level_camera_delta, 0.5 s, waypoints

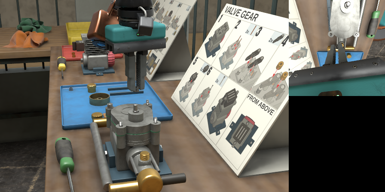R -17 236 715, 0 100 1, -89 0 -45, 9. Camera 373, 0 35 94, 100 0 0

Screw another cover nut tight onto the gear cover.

R537492391498418499491
